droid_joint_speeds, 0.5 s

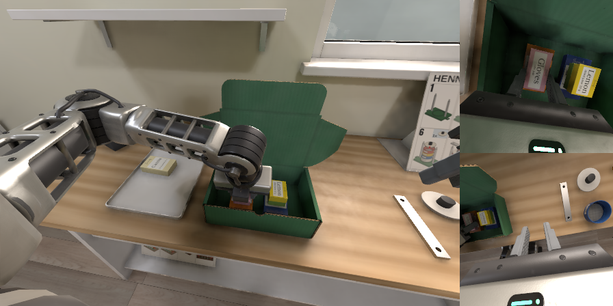R joints 88 57 -58 125 -92 103 54, 403 -208 212, 37 8 -93, 20 -98 0, 30. L joints 85 34 -92 124 -117 93 101, 399 99 46, 36 7 -93, 20 -98 0, 40. Torso joints 278. Base. Head 20 39. Camera 121 30 403, 73 27 -62, 35 -94 0

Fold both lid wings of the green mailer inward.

[0.00, 0.00, 0.00, 0.00, 0.00, 0.00, 0.00, 0.73, 0.01, 0.00, 0.02, 0.00, 0.02, 0.01, 0.00, 0.50, 0.000, 0.000, 0.000, 0.000, 0.00, 0.00]
